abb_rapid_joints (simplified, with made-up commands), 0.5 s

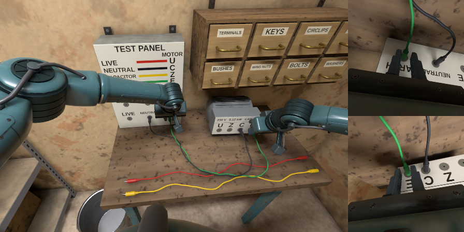R joints 88 73 -107 112 -124 53 -124, 493 -355 69, 50 -3 -87, 5 100 0, 21. L joints 95 -3 -120 66 -105 56 -100, 603 -39 70, 50 1 -87, 0 100 1, 21. Torso joints 357. Base. Head -6 41. Camera 114 -8 512, 75 -7 -66, -10 -100 0
T_ROB_R: MoveAbsJ [87.9,73.1,-107.2,112.1,-123.8,52.6,-124.5], v10, fine, tool0;
T_ROB_R: g_MoveTo 21.0;
T_ROB_L: MoveAbsJ [95.2,-2.6,-119.7,66.3,-104.8,56.1,-99.9], v10, fine, tool0;
T_ROB_L: g_MoveTo 20.9;
Set_torso [357.0];
Set_base [0.0,0.0,0.0];
Set_head [-5.7,41.4];

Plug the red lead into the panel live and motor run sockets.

T_ROB_R: MoveAbsJ [89.2,80.4,-103.7,120.2,-127.8,69.9,-100.1], v200, fine, tool0;
T_ROB_L: MoveAbsJ [103.4,0.9,-119.5,88.4,-103.5,75.2,-61.0], v300, fine, tool0;
Set_base [-0.1,0.0,0.0];
Set_head [-5.6,41.4];
